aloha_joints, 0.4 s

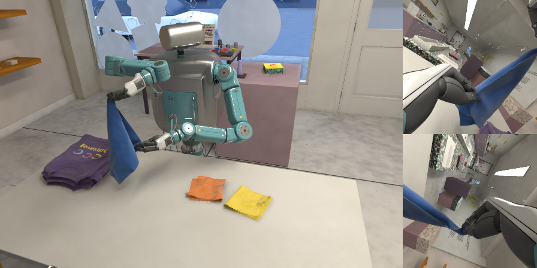R joints 118 -1 -92 78 31 -114 21, 592 -75 1222, 30 -89 -34, 95 27 12, 0, tips 14 43 124, 22 50 125, 3 48 125. L joints 37 26 -49 111 -10 -31 129, 561 -7 999, 36 -93 -13, -93 -35 -7, 0, tips 13 -42 125, 22 -49 125, 5 -50 126. Torso joints 277. Base. Camera 1458 606 1618, -82 -31 -48, -33 94 -4
[0.651, 0.449, -0.849, 1.930, -0.179, -0.548, 2.257, 0.00, 0.013, -0.042, 0.125, 0.022, -0.049, 0.125, 0.005, -0.050, 0.126, 2.058, -0.025, -1.608, 1.369, 0.544, -1.984, 0.369, 0.00, 0.014, 0.043, 0.124, 0.022, 0.050, 0.125, 0.003, 0.048, 0.125, 0.277, 0.000, 0.000, 0.000]

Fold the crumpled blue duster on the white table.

[0.835, 0.603, -0.938, 1.999, 0.034, -0.689, 2.133, 0.00, 0.020, -0.077, 0.106, 0.018, -0.026, 0.113, 0.005, -0.036, 0.118, 2.009, 0.087, -1.484, 1.446, 0.565, -1.945, 0.500, 0.00, 0.020, 0.077, 0.106, 0.018, 0.025, 0.113, 0.005, 0.037, 0.118, 0.278, 0.000, 0.000, 0.000]
